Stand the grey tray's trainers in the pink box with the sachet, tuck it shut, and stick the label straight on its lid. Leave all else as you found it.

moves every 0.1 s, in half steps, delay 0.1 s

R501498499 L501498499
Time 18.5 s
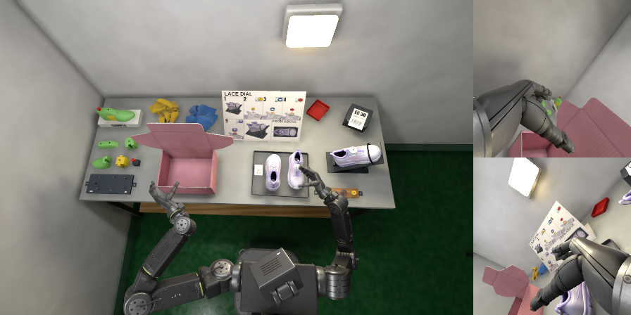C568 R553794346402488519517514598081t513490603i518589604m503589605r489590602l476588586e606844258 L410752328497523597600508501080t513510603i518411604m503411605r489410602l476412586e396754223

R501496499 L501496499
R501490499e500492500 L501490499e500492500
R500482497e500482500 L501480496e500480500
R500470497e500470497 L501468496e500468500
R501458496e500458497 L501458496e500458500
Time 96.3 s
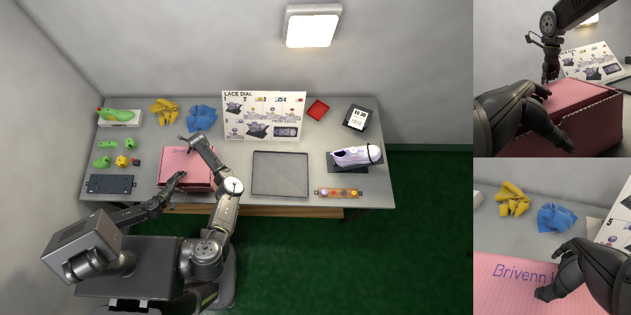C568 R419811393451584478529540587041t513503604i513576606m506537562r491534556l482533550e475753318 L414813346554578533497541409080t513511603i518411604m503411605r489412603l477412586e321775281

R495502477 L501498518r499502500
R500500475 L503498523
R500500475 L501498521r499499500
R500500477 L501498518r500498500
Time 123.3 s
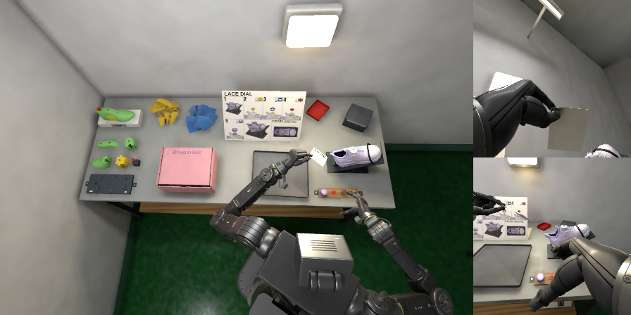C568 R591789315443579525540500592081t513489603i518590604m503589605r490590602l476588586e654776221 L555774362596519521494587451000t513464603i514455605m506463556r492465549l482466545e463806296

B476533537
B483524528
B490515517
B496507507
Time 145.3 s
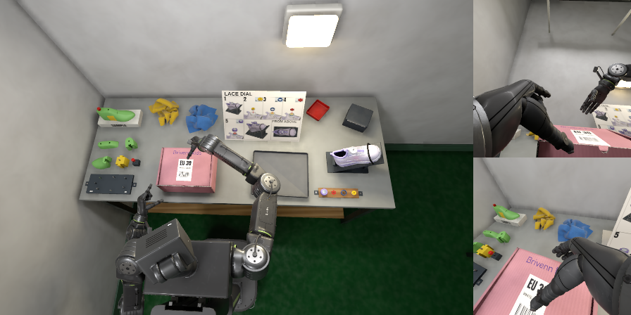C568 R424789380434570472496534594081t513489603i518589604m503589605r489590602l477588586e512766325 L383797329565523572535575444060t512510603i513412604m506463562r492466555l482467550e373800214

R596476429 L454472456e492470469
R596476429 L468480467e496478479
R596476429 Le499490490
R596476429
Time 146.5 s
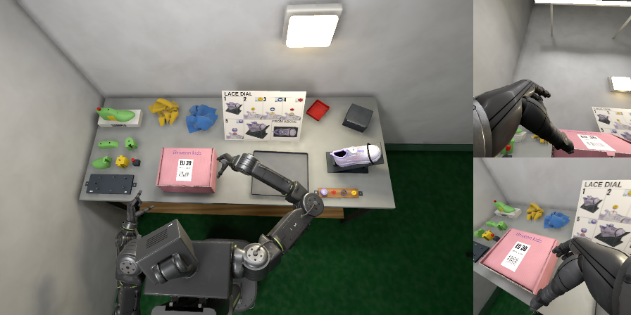C568 R460780354435570471495534594081t513489603i518589604m503589605r489590602l477588586e551764305 L375793322565523572536575445060t512510603i513412604m506463562r492466555l482467550e371794207

hold
hold
hold
hold
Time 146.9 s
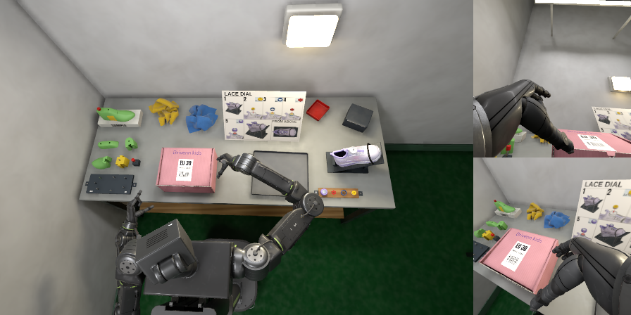C568 R460780354435570471495534594081t513489603i518589604m503589605r489590602l477588586e551764305 L375793322565523572536575445060t512510603i513412604m506463562r492466555l482467550e371794207

hold
hold
hold
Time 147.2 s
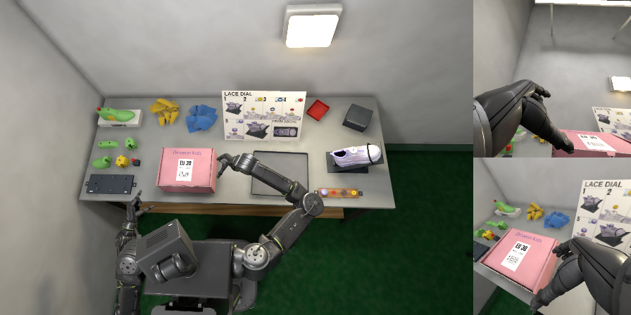C568 R460780354435570471495534594081t513489603i518589604m503589605r489590602l477588586e551764305 L375793322565523572536575445060t512510603i513412604m506463562r492466555l482467550e371794207

hold
hold
hold
hold
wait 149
done
